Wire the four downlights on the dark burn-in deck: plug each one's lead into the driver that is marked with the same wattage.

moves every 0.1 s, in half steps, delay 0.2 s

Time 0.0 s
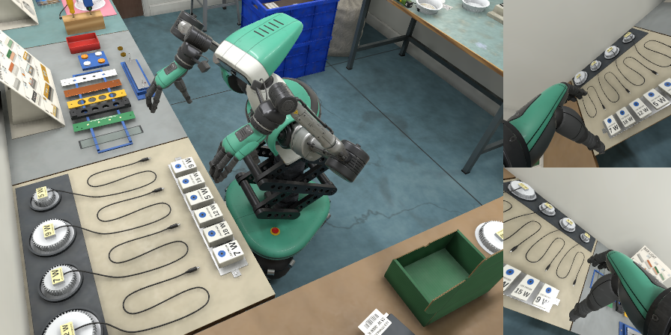C546 R449701506500600500409500459096t515488623i521606624m504606625r487607622l472604602e452683595 L500688430501600500591499540096t515512623i521394624m504394625r487393622l472396602e577702451

hold
R502494501 L502494501
R503482502e503488500 L503482502e508482503
R506466502499500502500e509472501 L508466503499500502500e514464505
R508452503e514454505 L509452504e519448509
R506448505e515452503 L506448505499500502500e517438510
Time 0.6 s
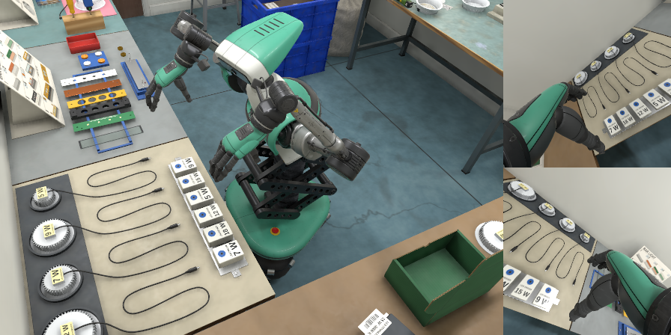C546 R449699506500600501409500459096t515488623i521606624m504606625r487607622l472604602e452682594 L500686430501600500592499540096t515512623i521394624m504394625r487393622l472396602e577700452

R503442502e516448502 L502442501e515430513
R500446500500500500500e516450502 L500446500e513432512
R498456499e515452503 L500456500e514442508
R500458500e514454505 L500460500e515446506
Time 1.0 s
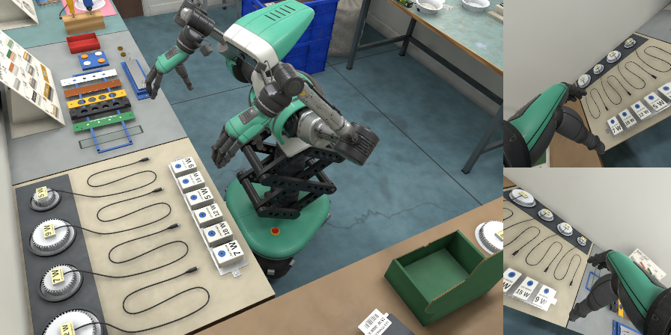C546 R450687507499600500409499459096t515488623i521606624m504606625r487607622l472604602e455673595 L502675431500600500592500540096t515512623i521394624m504394625r487393622l472396602e581688454

R500456500e514454505 L500458500e514444508
R499456502e514454505 L500454500e511442508
R499460502e512456504 L498458499e511446505
R497458500e512454504 L497456500e510442507
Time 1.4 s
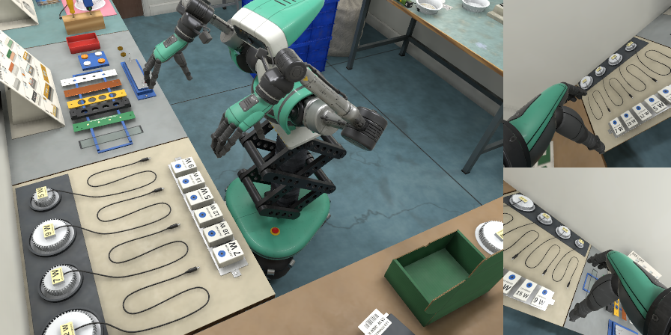C546 R450678507499600500409499459096t515488623i521606624m504606625r487607622l472604602e459663596 L502666431500600500592500540096t515512623i521394624m504394625r487393622l472396602e584676456

R498456499e513454502 L497458500e511442508
R498458499e513456502 L500458500e510444507
R500460500e512458501 L498460499e508448506
R498462499e510458503 L498462499e506448505
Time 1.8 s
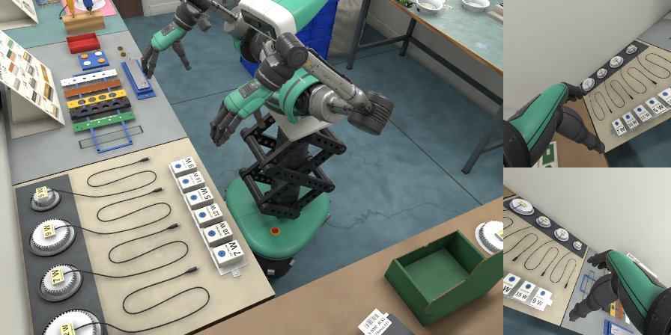C546 R450669507499600500409499459096t515488623i521606624m504606625r487607622l472604602e461653596 L501657431500600500592500540096t515512623i521394624m504394625r487393622l472396602e586664458

R496460499e512458501 L496460499500500500500e505446506
R496464499e512460501 L496460499e504448505
R497472500501500498500e506464502 L497470498501500498500e505456504
R498484499e503474502 L498484499e507470498
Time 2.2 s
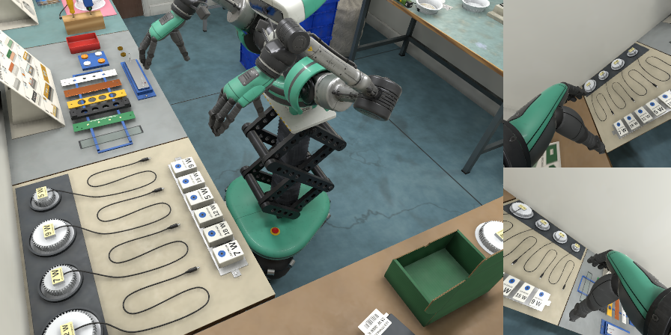C546 R449661506499600500409499459096t515488623i521606624m504606625r487607622l472604602e464645597 L501649430500600500592500540096t515512623i521394624m504394625r487393622l472396602e587653459

R498494499 L497496498
R498502499
hold
hold
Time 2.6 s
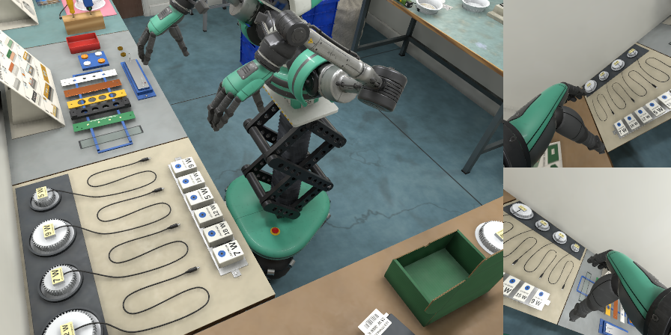C546 R449659506500600501409500459096t515488623i521606624m504606625r487607622l472604602e465639597 L500646430501600500592499540096t515512623i521394624m504394625r487393622l472396602e588646459

hold
hold
B500503500
B501510501
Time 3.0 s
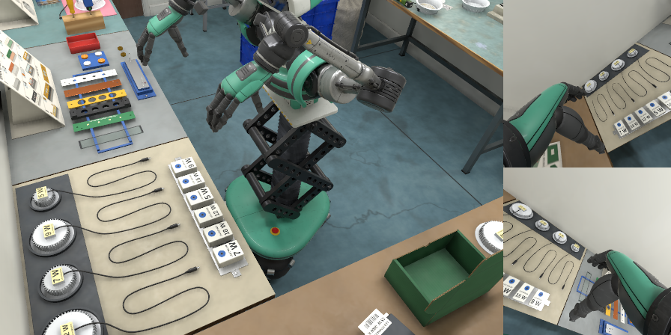C546 R448659506500600501409500459096t515488623i521606624m504606625r487607622l472604602e464640597 L500647430501600500592499540096t515512623i521394624m504394625r487393622l472396602e588646459

B502519501
L503502492 B503527501
B503535502
B504543503
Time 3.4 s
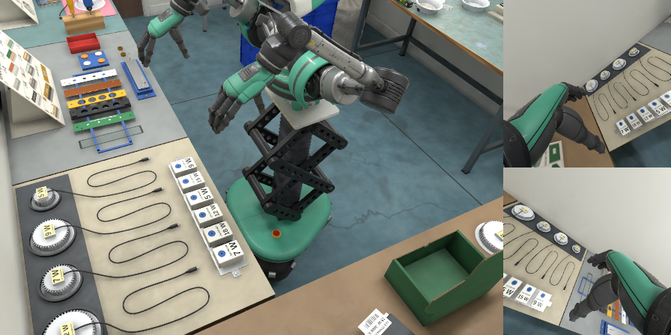C546 R450659502500600500409500459096t515488623i521606624m504606625r487607622l472604602e466640593 L502646426501600500591499540096t515512623i521394624m504394625r487393622l472396602e589646456

B504549503
B505554503
B505557503
B506560503
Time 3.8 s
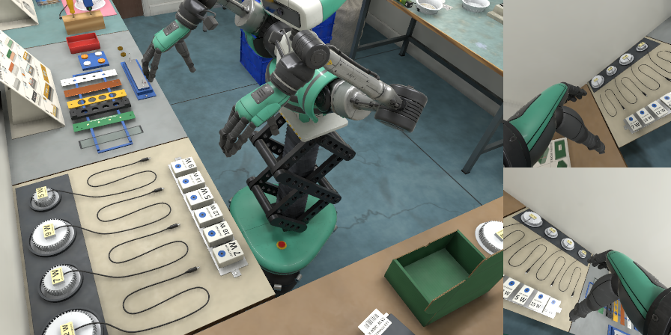C546 R456659484500600500409500458096t515488623i521606624m504606625r487607622l472604602e471640577 L509646408501600500591499541096t515512623i521394624m504394625r487393622l472396602e595646440

B506562503
B506562504
B505560504
B505558503
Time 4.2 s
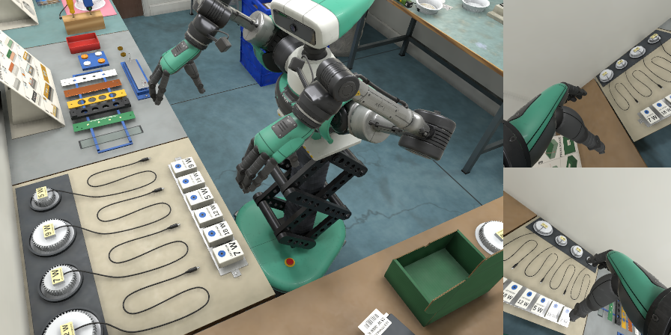C546 R465659460500600501409500458096t515488623i521606624m504606625r487607622l472604602e478640554 L518646384501600500591499542096t515512623i521394624m504394625r487393622l472396602e604646418

B505554503
B505548503
B504542503
B503535502
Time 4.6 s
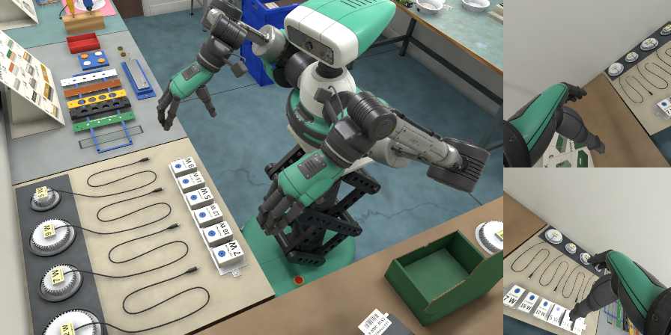C546 R474659436500600501410500457096t515488623i521606624m504606625r487607622l472604602e486640531 L528647362501600501590499543096t515512623i521394624m504394625r487393622l472396602e613646396

B502527501
B502518501
B501510500
hold
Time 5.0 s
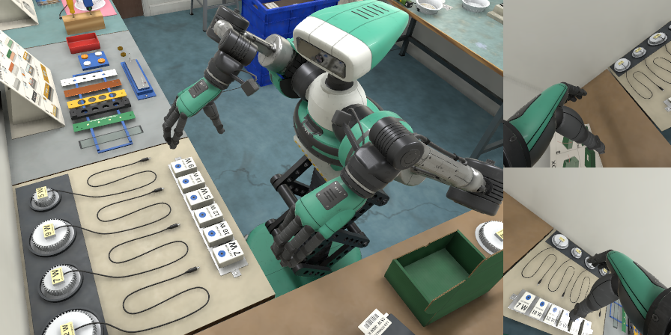C546 R479659423500600501410500456096t515488623i521606624m504606625r487607622l472604602e491640516 L533647349501600501590499543096t515512623i521394624m504394625r487393622l472396602e619646383

hold
hold
hold
hold
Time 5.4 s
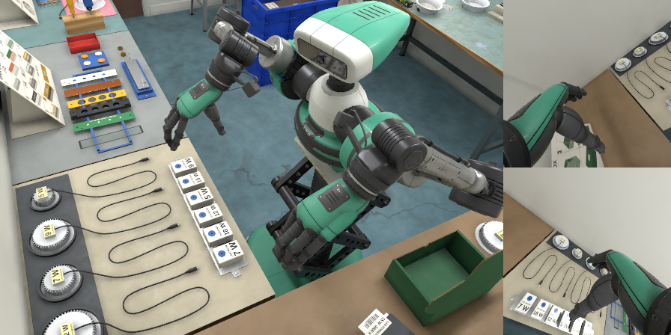C546 R479659423500600501410500456096t515488623i521606624m504606625r487607622l472604602e492640514 L533646349501600500590499543096t515512623i521394624m504394625r487393622l472396602e619646380

hold
hold
hold
E498504
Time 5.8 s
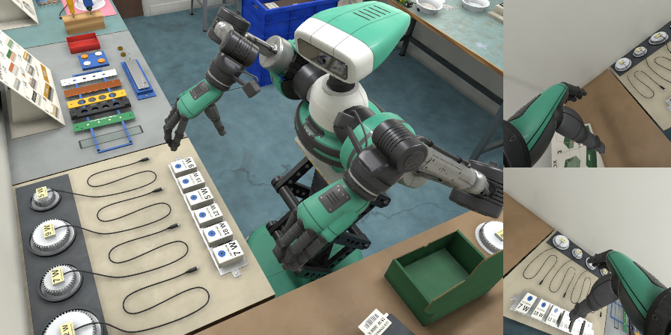C546 R479659422500600501410500456096t515488623i521606624m504606625r487607622l472604602e492640514 L533646348501600500590499543096t515512623i521394624m504394625r487393622l472396602e619646380

E487523
E469555
E449589
E435612
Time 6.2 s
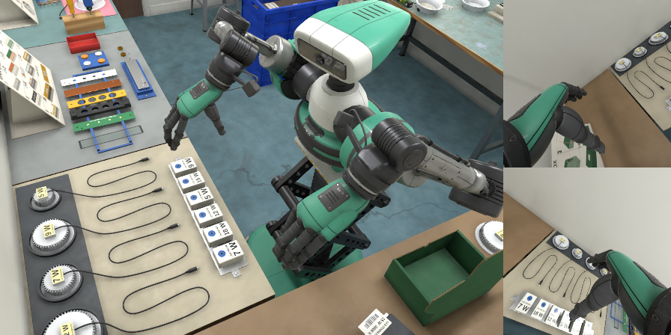C546 R479659423500600501410500456096t515488623i521606624m504606625r487607622l472604602e492640514 L533646348501600500590499543096t515512623i521394624m504394625r487393622l472396602e619646380

E432617
E441602
E460570
hold
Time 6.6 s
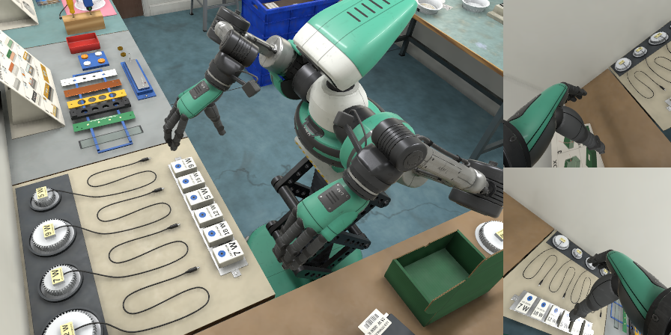C546 R479659423500600501410500456096t515488623i521606624m504606625r487607622l472604602e492640514 L533646348501600500590499543096t515512623i521394624m504394625r487393622l472396602e619646380

hold
hold
hold
hold
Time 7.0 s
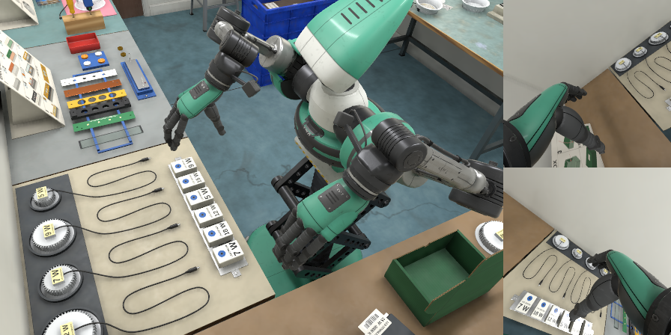C546 R479659423500600501410500456096t515488623i521606624m504606625r487607622l472604602e492640514 L533646348501600500590499543096t515512623i521394624m504394625r487393622l472396602e619646380

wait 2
Ri499500500m500496500
Ri497500500m500476497r500484501l500495502
Ri496500500m501449480r500456492l502471507
Ri495500500m502445456r502438465l506442491
Rm502466457r503453448l507442463
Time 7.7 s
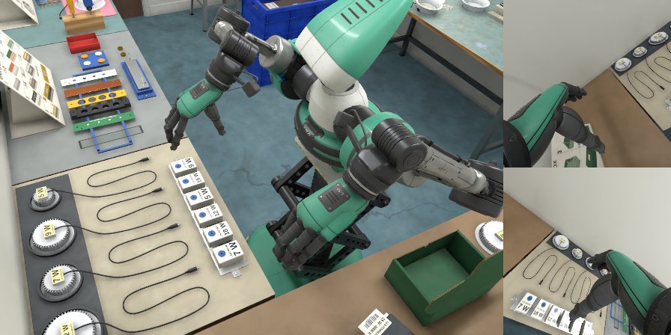C546 R479659423500600501410500456095t515488623i519606624m504590624r487597623l472600604e492640514 L533646348501600500590499543096t515512623i521394624m504394625r487393622l472396602e619646380

Rm501488474r502479458l505468455
Rm501497492l501493470
Rm500499495l500500490
Rr500500498l501500498
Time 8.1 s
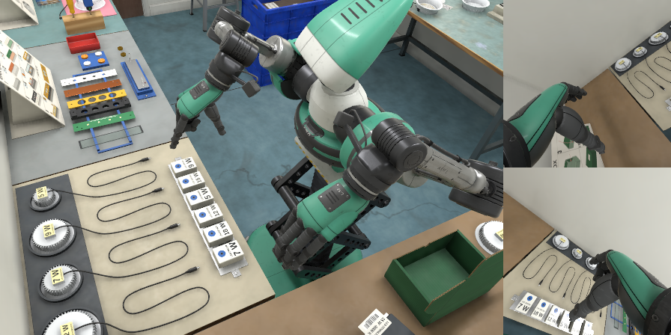C546 R479659423500600501410500456072t515488623i515605624m506544579r490540572l479538568e492640514 L533646348501600500590499543096t515512623i521394624m504394625r487393622l472396602e619646380

Rr500500498l501500498
Rr500500498
Rr500500498l500500498
Rl500500498
hold
R505502497499500498500r500501499
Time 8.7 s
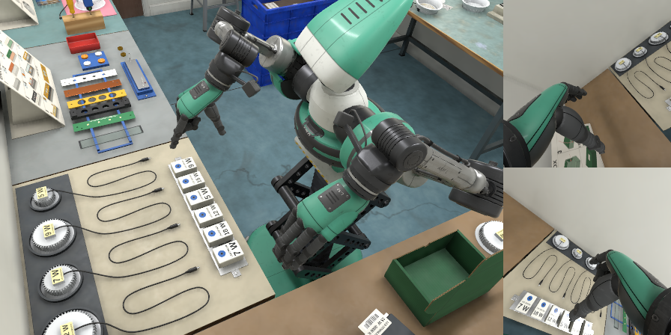C546 R479659423500600501410500456072t515488623i515605624m506543575r490539567l479539561e492640514 L533646348501600500590499543096t515512623i521394624m504394625r487393622l472396602e619646380

R510508495496498493500l500500499
R515514490493498488500e498500501
R521516485492498483500e499500504
R528518483490498476500e498502501
R535524479488498471500e495506503
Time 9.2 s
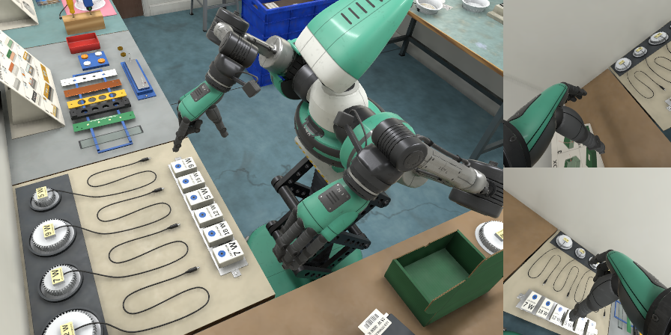C546 R481660421504600498410503456072t515488623i515605624m506543575r490540566l479539560e491640514 L533646348501600500590499543096t515512623i521394624m504394625r487393622l472396602e619646380

R542526477487498467500e494506505
R551522475485500460500e493506504
R558520473483502453500e492506506
R562516472482504447500e491510508
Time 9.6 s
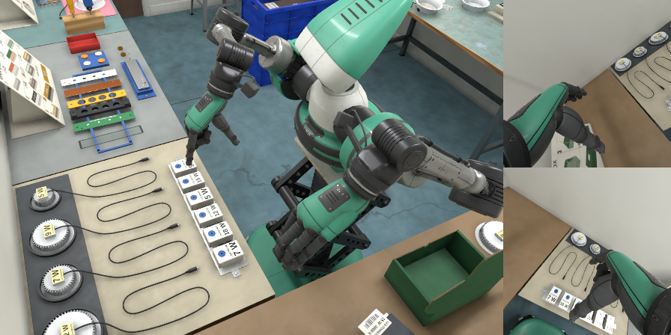C546 R489665417523597492413517454072t515488623i515605624m506543575r490540566l479539560e491641515 L533646348501600500590499543096t515512623i521394624m504394625r487393622l472396602e619646380

R567512472482506441500e490512507
R567502470481512436500e490512507
R567492470483516430500e489512509
R565482471483520422500e488512511
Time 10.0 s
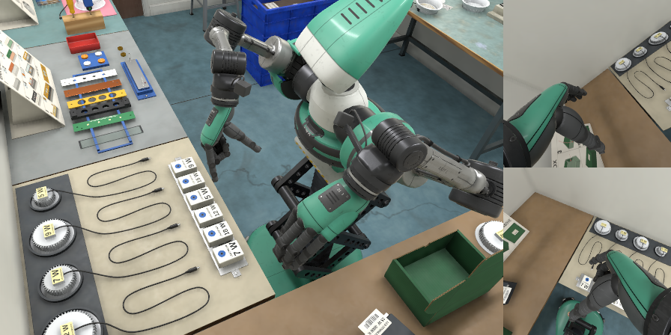C546 R503668412555581481422542453072t515488623i515605624m506543575r490540566l479539560e489643516 L533646348501600500590499543096t515512623i521394624m504394625r487393622l472396602e619646380

R557468469485524416500e488512511
R544460469489528411500e487516509
R529452467494532407500e487518509
R510448465497538403500e486518511
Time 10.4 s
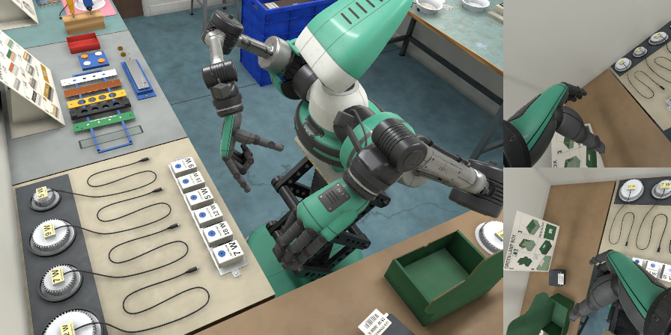C546 R517663405584541465446572456072t515488623i515605624m506543575r490540566l479539560e487645517 L533646348501600500590499543096t515512623i521394624m504394625r487393622l472396602e619646380

R487446465501542398500e486516511
R466450465506544395500e486520513
R446456465511546391500e486520511
R432470463515546386500e487522509
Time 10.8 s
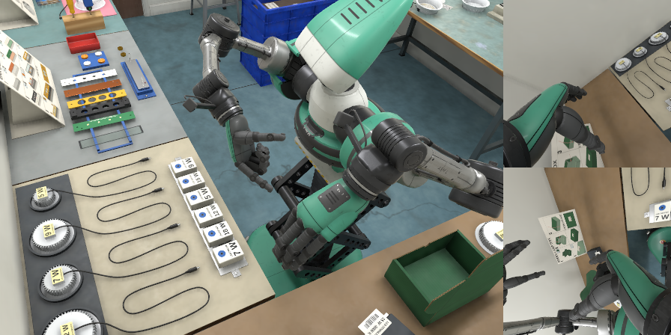C546 R520651397581484443493593465072t515488623i515605624m506543575r490540566l479539560e485648519 L533646348501600500590499543096t515512623i521394624m504394625r487393622l472396602e619646380

R423488458519546380500e487528502
R425510457525542374500e488532492
R434536456530538369500e487542481
R446562457537536367500e487548480
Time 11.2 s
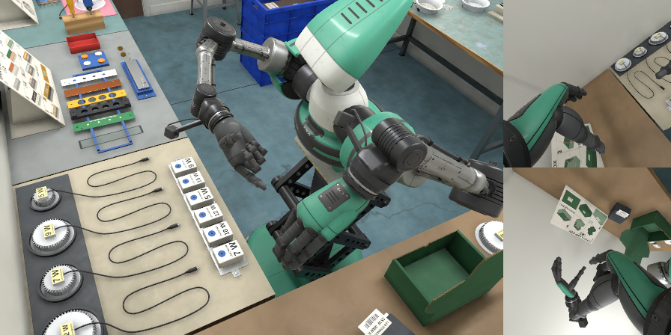C546 R506643388529448419553579469072t515488623i515605624m506543575r490540566l479539560e482652520 L533646348501600500590499543096t515512623i521394624m504394625r487393622l472396602e619646380

R459586463541532366500e488550478
R475608472546530365500
R491620481551530369500
R496622493555532378500e495548480
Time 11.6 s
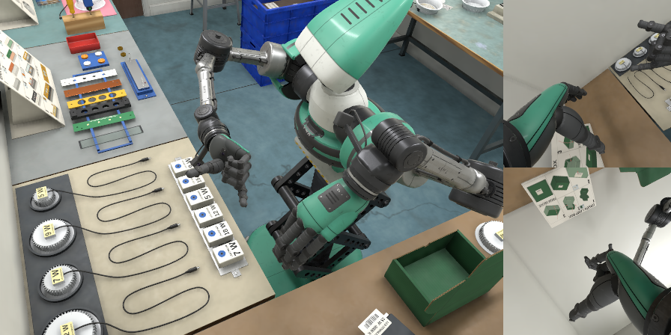C546 R492655379468477408591519463072t515488623i515605624m506543575r490540566l479539560e480660516 L533646348501600500590499543096t515512623i521394624m504394625r487393622l472396602e619646380

R488602507555534399500e496544484
R469572522551534425500e497538491
R451542533546532449500e498526493
R444524542544526465500e500518494
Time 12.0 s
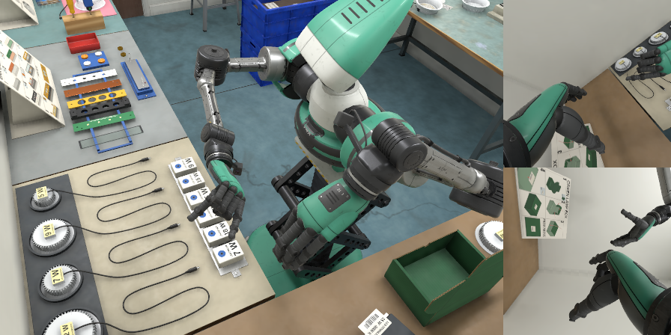C546 R490680377457546422572466440072t515488623i515605624m506543575r490540566l479539560e479669512 L533646348501600500590499543096t515512623i521394624m504394625r487393622l472396602e620646380

R448520549542520471500e499514496
R457514554540516472500e500510494
R469516557539512474500e500512494
R479512558535508475500e499510496
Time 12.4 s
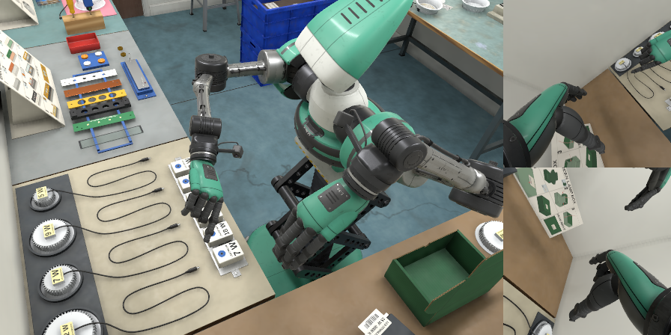C546 R479688385463578450549471418072t515488623i515605624m506543575r490540566l479539560e479673511 L533646348501600500590499543096t515512623i521394624m504394625r487393622l472396602e620646380

R487512559533504474500e500512500
R489508557530502476500e501508498
R495504553528498477500e502504494
R499504548525496478500e502506499
